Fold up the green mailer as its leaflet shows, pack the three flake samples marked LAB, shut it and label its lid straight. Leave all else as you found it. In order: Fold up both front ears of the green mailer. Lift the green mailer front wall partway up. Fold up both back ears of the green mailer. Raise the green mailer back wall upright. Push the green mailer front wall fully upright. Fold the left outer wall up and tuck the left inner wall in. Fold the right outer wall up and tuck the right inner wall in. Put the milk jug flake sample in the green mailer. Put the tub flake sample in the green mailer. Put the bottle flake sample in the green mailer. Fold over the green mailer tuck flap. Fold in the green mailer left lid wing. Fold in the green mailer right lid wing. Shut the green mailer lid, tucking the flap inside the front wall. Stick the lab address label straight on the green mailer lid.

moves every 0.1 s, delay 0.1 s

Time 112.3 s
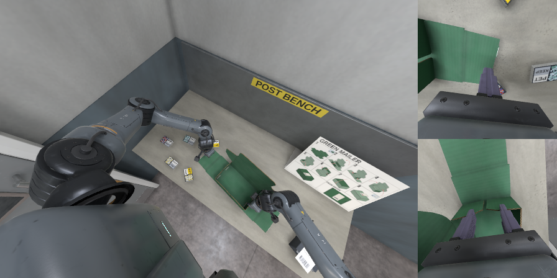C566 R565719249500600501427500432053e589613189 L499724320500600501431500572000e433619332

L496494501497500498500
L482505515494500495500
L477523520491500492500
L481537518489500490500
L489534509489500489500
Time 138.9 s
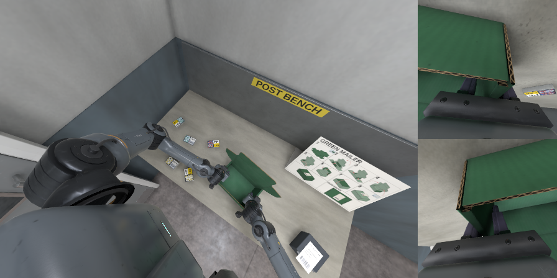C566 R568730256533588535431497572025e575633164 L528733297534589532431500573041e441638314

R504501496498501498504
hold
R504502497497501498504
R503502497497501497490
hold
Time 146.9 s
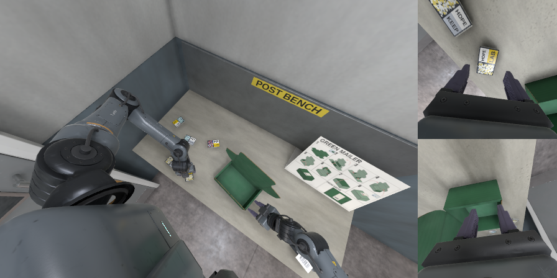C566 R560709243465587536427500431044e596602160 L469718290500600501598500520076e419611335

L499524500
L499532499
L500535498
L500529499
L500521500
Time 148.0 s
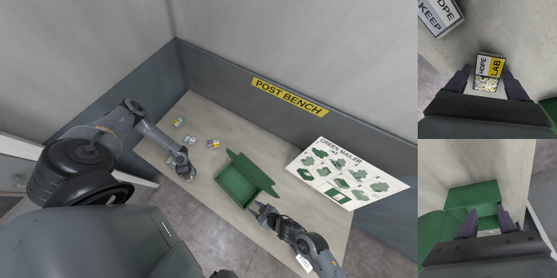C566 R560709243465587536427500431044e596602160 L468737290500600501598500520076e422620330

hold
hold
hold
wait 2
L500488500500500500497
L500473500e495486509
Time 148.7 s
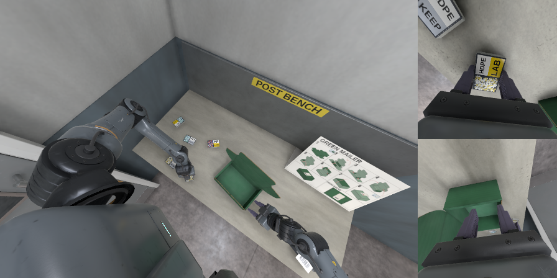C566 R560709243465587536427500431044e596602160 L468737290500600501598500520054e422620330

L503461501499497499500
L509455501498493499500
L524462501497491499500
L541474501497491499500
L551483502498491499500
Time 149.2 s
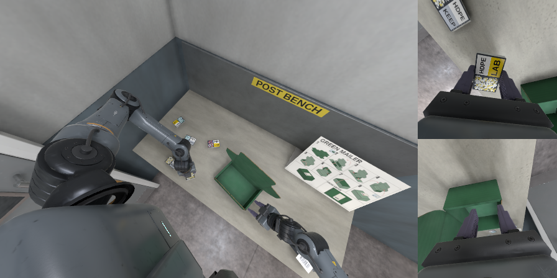C566 R559709243465586536427500431044e596602160 L473717290501600498596499529054e420612335

L554489502498491499500
L554492501497492499500e542508499
L554492499497492499500e542506497
L553493492498492499500e542508493
L551496484498491499500
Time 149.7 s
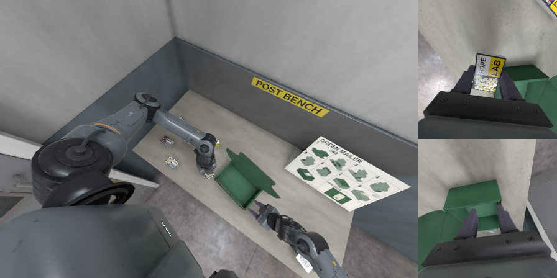C566 R560709243465587536427500431044e596602160 L502711291504600494590499544054e442617334

L548499476498491498500
L545500471498492498500
L543501468498492499500
L543501467498492499500
L543503467498492498500
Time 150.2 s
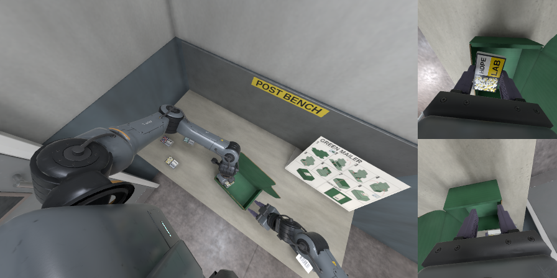C566 R560709243465587536427500431044e596602160 L529710277508599490581499558054e464623324

L541508468498492498500
L533521474501493502500
L524535482506496505500
L512543490508498507500
L503545497508499507500
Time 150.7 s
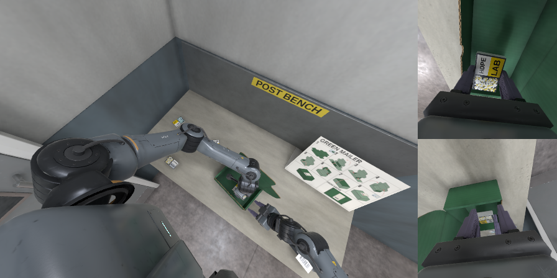C566 R560709243466587536427500431044e596602160 L549719262507600493573500568054e484628305

L499537501505500504500
L499524502502500501512
L499512503
L500504501
hold
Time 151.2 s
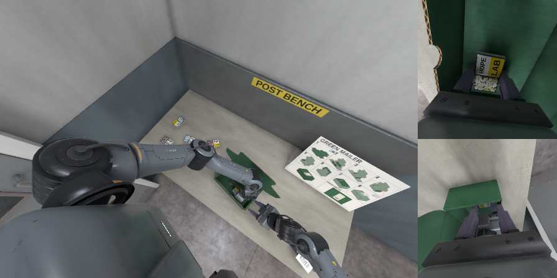C566 R560709243465587536427500431044e596602160 L549736261500600501573500569054e491630291

hold
hold
hold
hold
L500487500e500495510
L500472499498500499500
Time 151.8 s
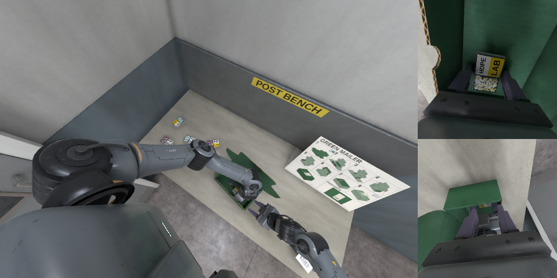C566 R560709243465587536427500431044e596602160 L549736261500600501572500569066e491630291

L501460500494500495500
L498453503491500491500
L489455512491497491500
L481463522493493494503
L472479532497489499500
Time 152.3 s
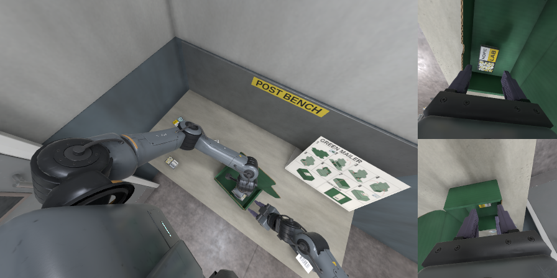C566 R560708243465587536427500431044e596602160 L546713264512599489570499571066e480627310

L466493539499487502504
L463500541500486503500
L463500542501485503505e463491523
L464500543502486503500
L464500543501486504500
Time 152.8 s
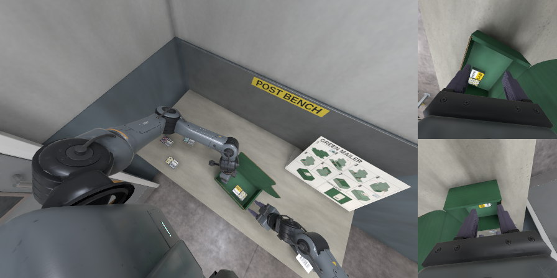C566 R560708243465587536427500431044e596602160 L527709286512599492550501587071e458625325

L465501543501486504500
L467502544501486503504
L471503547501486503500
L476505549501486504500
L486508551502485504500
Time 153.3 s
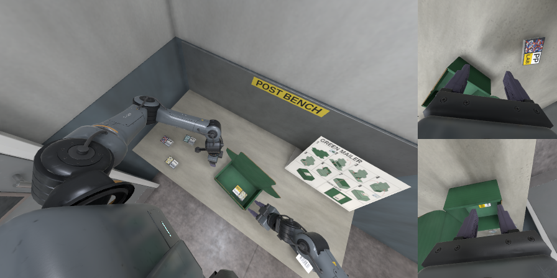C566 R560709243465587536427500431044e596602160 L510710311507600496524502597075e439618333

L496511552502485503500
L503512552501486503500
L506512548501487503500
L507510538502490502500
L505507527501493501500
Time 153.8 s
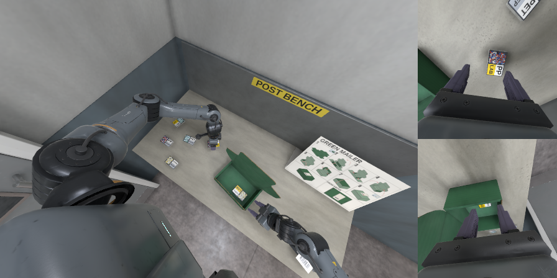C566 R560709243466587536427500431044e596602160 L509716339501600500498500600075e441616335

L502504514501496501500
hold
hold
L500500500
L500502500
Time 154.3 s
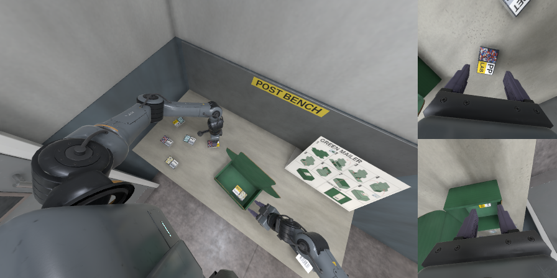C566 R560709243465587536427500431044e596602160 L510718344500600501493499600075e444616334

L500511500
L500523499500501500500
L499532498e511509492
L500535498500501500500
L500529500
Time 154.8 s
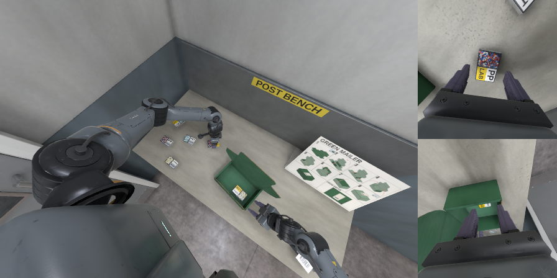C566 R560709243466587536427500431044e596602160 L510729344500600501494499600075e448620332

L499521500
L499511500
hold
hold
L500499501500500500476
hold
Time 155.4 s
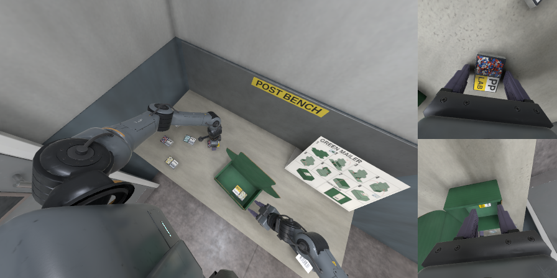C566 R560709243465587536427500431044e596602160 L510737344500600501494499600075e452623328

hold
hold
hold
hold
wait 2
L500488500
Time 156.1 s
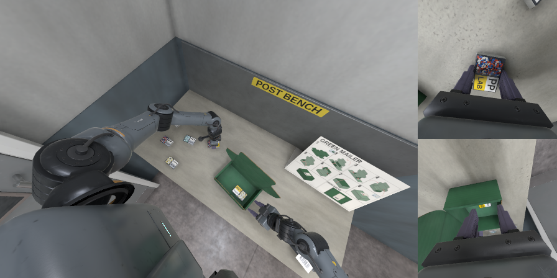C566 R560709243465587536427500431044e596602160 L510737344500600501494499600054e452623328

L500474499500501500500
L500461499499506499500
L499455494499512498500
L496462479499515497500
L494473463498516497500
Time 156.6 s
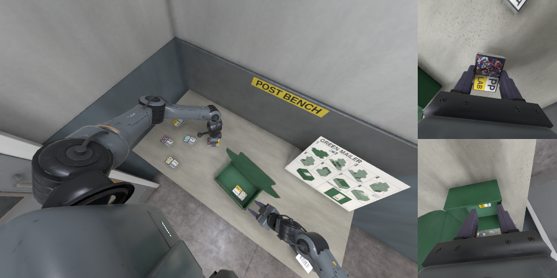C566 R560709243465587536427500431044e596602160 L510721342502600500504500600054e444617334

L493483453498517497500
L495489449498516497500
L502492448498516497500e499502499
L511493448498516497500
L521495451499515497500
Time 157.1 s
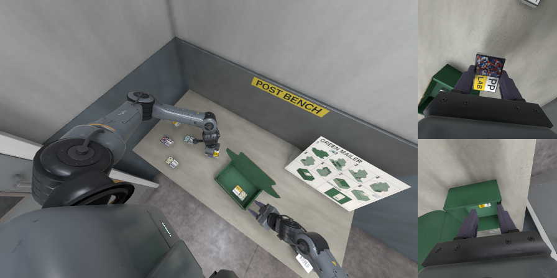C566 R560709243465587536427500431044e596602160 L507711318507600496534501594054e435615336

L527497454499514498500
L531498456498515498500
L533500458499515497500
L533504459499516497500
L531510461499516498500
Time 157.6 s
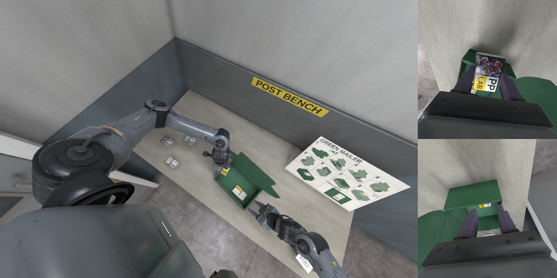C566 R560708243465587536427500431044e596602160 L522710292510599491560501580054e451622330

L524523470502511501500
L517536480506505505500e538511472
L508543490508502507500e535510470
L503543498508501506500
L499535501505500504500
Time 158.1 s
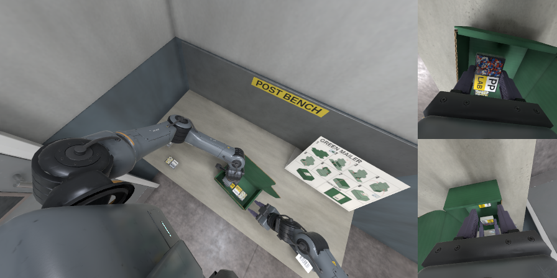C566 R560709243466587536427500431044e596602160 L534725278503600496573500568054e471628316

L499524501502500501512
L499512501
L500503500
hold
hold
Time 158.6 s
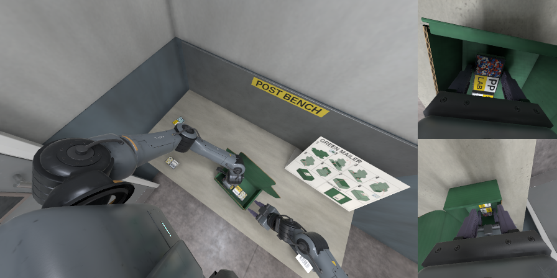C566 R560709243465587536427500431044e596602160 L533736278500600501573499568066e475631309

hold
hold
L500487500
L500473500499499499500
L501461501495500495500
L498455502491500492500
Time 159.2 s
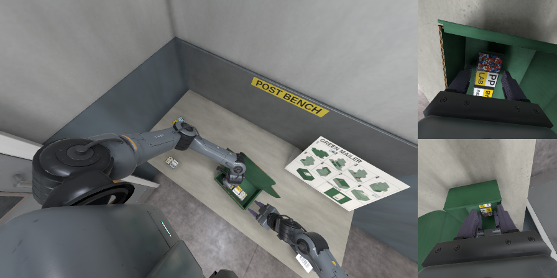C566 R560709243465587536427500431044e596602160 L534730278501600500573499568066e474630312

L492456509490497492500
L486463517491493493500
L477478528495488497500e460486526
L469492537498485501503
L466498541499483502500
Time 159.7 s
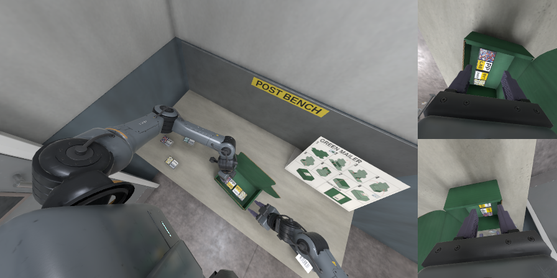C566 R560709243465587536427500431044e596602160 L528710285514598487565500576066e454623328

L465501542500483503500
L466503541500483503500
L466503541500483503504
L466503542500483502500
L466504542500483502500
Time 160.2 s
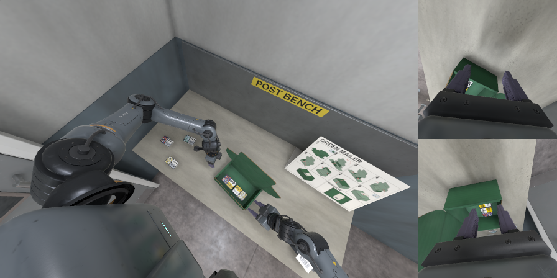C566 R560709243465587536427500431044e596602160 L509710309513599492537503593070e433616335

L466505542500483503500
L467504541500484503500e476483504
L466504541501483502500e479482504
L466504542501483502504e479485502
L465504542500483503500
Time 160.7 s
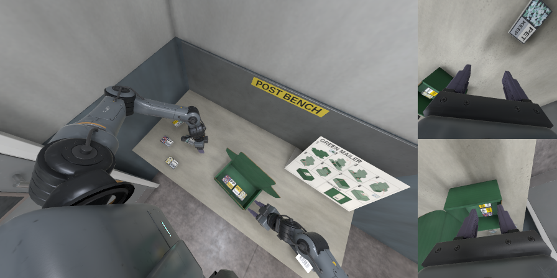C566 R560709243465587536427500431044e596602160 L490712332511599496505504600070e418607337

L466504541500483503500
L467504541500483502500
L466504541500484502500
L466504542500484503500
L466504542500483503500
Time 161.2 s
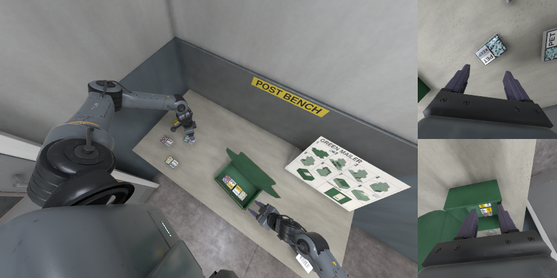C566 R560708243465587536427500431044e596602160 L471714355507600498473503596074e409602337

L467504541501483502500
L467504541501483502500
L467504540500484503500
L469503538500485503500
L475502531501487502500
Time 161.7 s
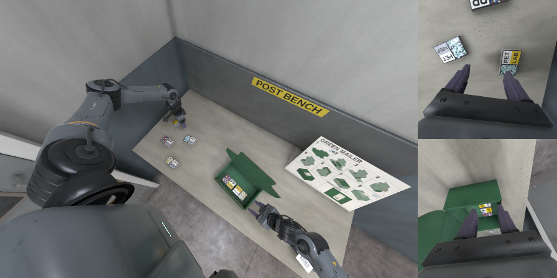C566 R560708243465587536427500431044e596602160 L452717378502600500444501583074e410602337

L482502522501491501500
L490502511500495501500
hold
hold
hold
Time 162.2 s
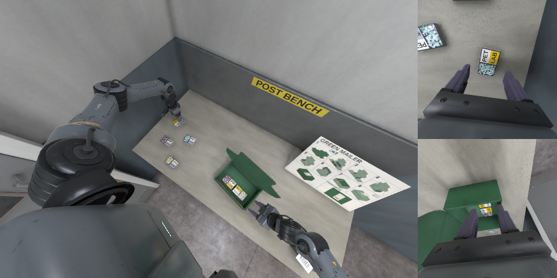C566 R560708243465587536427500431044e596602160 L444717389500600500432500573074e413604338

L500511501500501500500
L500523502
L501532502500501500500
L500535502
L499531501501501500500
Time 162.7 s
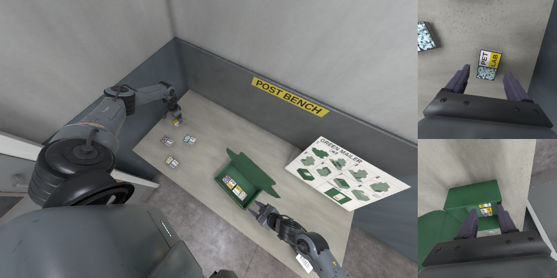C566 R560708243465587536427500431044e596602160 L444726389500600500433500574074e421610336

L499522501
L499510502
hold
L499500500
L499500500500500500477
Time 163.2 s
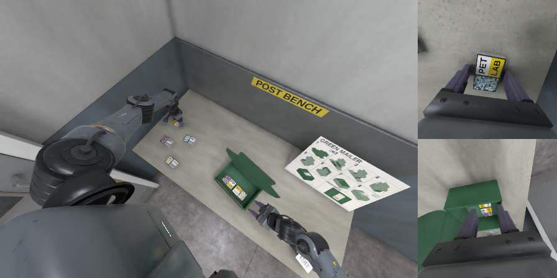C566 R560708243465587536427500431044e596602160 L444736390500600501433500575074e434618334

hold
L501500500
hold
hold
hold
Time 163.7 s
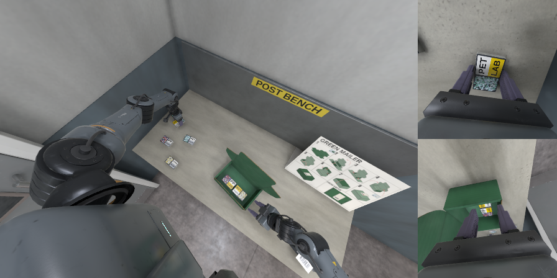C566 R560708243465587536427500431044e596602160 L444736390500600501433500575055e434618334

hold
hold
L500488500
L500473500500501500497e462476510
L500459499500506500500
L506455493500512499500
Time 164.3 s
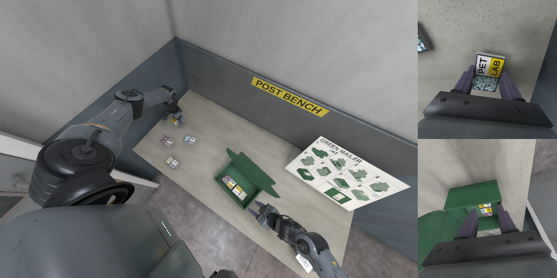C566 R560709243465587536427500431044e596602160 L444729390500600501435499576054e425613336

L516464480499515498500
L526478467499516497500
L533490459499516497500
L535495457499515498500
L535497457500515498500
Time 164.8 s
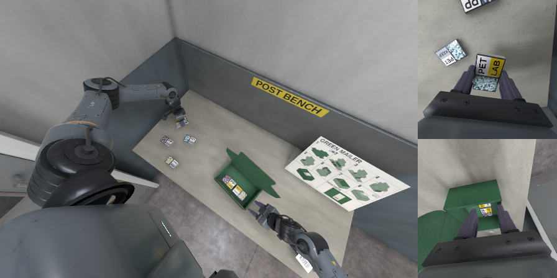C566 R560709243465587536427500431044e596602160 L456714374504600500459502591054e408600337

L535497458500515498500
L535498458499514498500
L535497458499514498500e510506502
L535497457500514498500e512507502
L534497458500514498500e514510501
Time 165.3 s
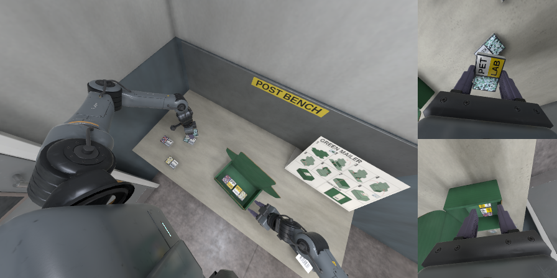C566 R560709243465587536427500431044e596602160 L475713351507600498486503599054e410602337

L534497457499514498500
L535497458499514498500
L535497458500514499500
L535497458500514499500
L534497458500514498500
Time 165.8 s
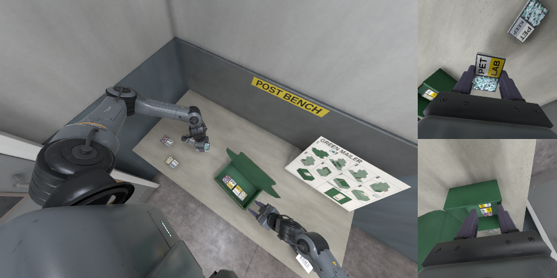C566 R560708243465587536427500431044e596602160 L494711327509600496513503599054e420609337

L534497457500515498500
L534497457499515498500e534514495
L535497458499514498500
L535498459500514498500
L534499457500514498500
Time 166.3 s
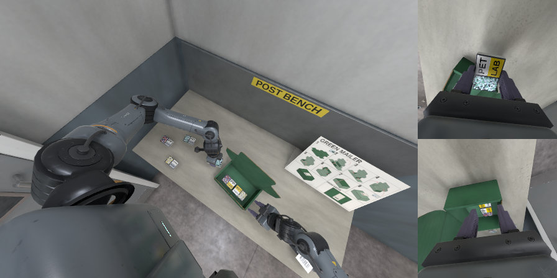C566 R560709243465587536427500431044e596602160 L513710303511599493540502592054e437618334

L535500458500514499500
L535501459500514499500
L536501459500514498500
L534504459500514498500
L531514464502513501500e545505474
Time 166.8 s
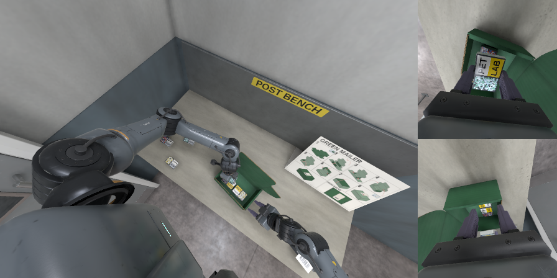C566 R560709243465587536427500431044e596602160 L533710280512599489564501577054e460625325

L526524471505510504500
L516535483508505506500
L504542494509502508500
L498536499506500506500
L499525501502500502512
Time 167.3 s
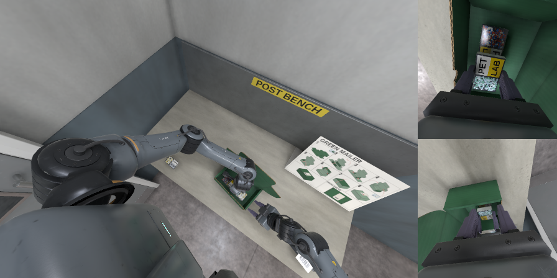C566 R560709243465587536427500431044e596602160 L542727269500600500573500568054e482629307

L499513502
hold
L500501500
L500501500
hold
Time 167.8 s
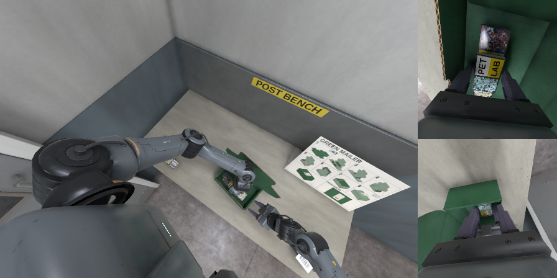C566 R560709243465587536427500431044e596602160 L541732269500600501573500568066e483630303

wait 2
L500488500
L500475500499500499500
L501465501495500495500
L500458501490500490497
L499453503490500488500
